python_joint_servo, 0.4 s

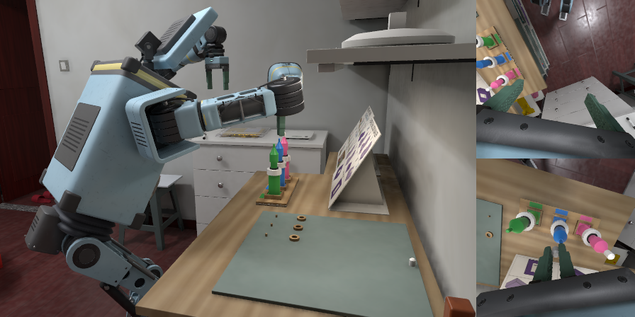R joints 133 36 -89 90 100 -99 81, 550 -194 238, -1 0 -100, 45 89 -1, 13. L joints 146 24 -77 84 113 -115 68, 484 120 402, 0 0 -100, 0 100 0, 110. Torso joints 361. Base. Camera -384 -1179 476, 58 78 -24, 80 -60 -3
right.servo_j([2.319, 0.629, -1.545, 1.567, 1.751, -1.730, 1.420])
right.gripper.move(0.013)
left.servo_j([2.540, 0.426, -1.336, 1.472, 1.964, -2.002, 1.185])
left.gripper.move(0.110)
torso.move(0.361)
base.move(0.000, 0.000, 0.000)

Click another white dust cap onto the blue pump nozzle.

right.servo_j([2.313, 0.596, -1.541, 1.543, 1.746, -1.724, 1.429])
right.gripper.move(0.000)
base.move(0.000, 0.000, -0.001)
